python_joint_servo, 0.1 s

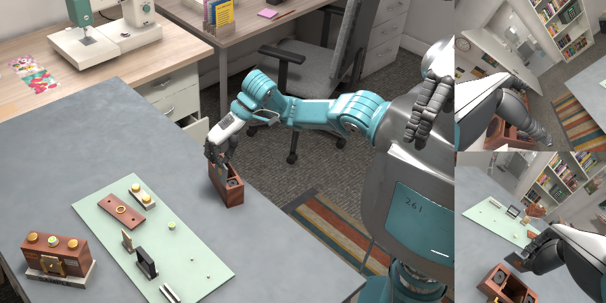R joints -14 51 66 137 63 -102 26, 334 -496 159, 5 -2 -100, 92 -38 6, 1, tips 15 36 124, 24 52 126, 6 52 125. L joints 163 -17 -53 13 63 -114 30, 437 7 614, 11 0 -99, -99 0 -11, 96, tips 15 12 123, 21 -106 124, 4 -106 125. Torso joints 225. Base. Camera 1042 165 1048, -56 -50 -66, -67 75 -1
right.servo_j([-0.240, 0.892, 1.148, 2.397, 1.094, -1.783, 0.447])
right.gripper.move(0.001)
right.move_thumb(0.015, 0.036, 0.124)
right.move_index(0.024, 0.052, 0.126)
right.move_middle(0.006, 0.052, 0.125)
left.servo_j([2.852, -0.295, -0.927, 0.232, 1.103, -1.991, 0.525])
left.gripper.move(0.096)
left.move_thumb(0.015, 0.012, 0.123)
left.move_index(0.021, -0.106, 0.124)
left.move_middle(0.004, -0.106, 0.125)
torso.move(0.225)
base.move(0.000, 0.000, 0.000)

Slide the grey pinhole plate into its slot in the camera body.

right.servo_j([-0.411, 0.800, 1.367, 2.431, 1.177, -1.764, 0.395])
right.move_thumb(0.016, 0.051, 0.119)
right.move_index(0.022, 0.044, 0.123)
right.move_middle(0.005, 0.046, 0.122)
left.servo_j([2.851, -0.294, -0.930, 0.233, 1.106, -1.990, 0.525])
